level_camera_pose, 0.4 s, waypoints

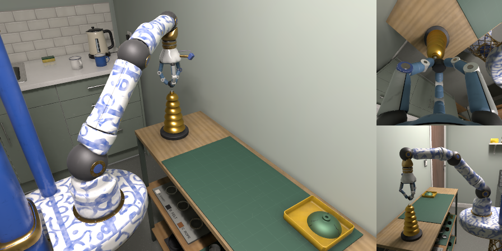R -84 435 1112, 0 100 -1, -67 -1 -74, 24, tips 0 -20 146, 16 10 146, -19 10 146. Base. Camera 706, -1 51 86, 100 3 0
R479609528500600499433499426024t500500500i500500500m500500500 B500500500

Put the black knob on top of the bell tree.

R478613531500600500437500422009t500512495i485491492m515491492
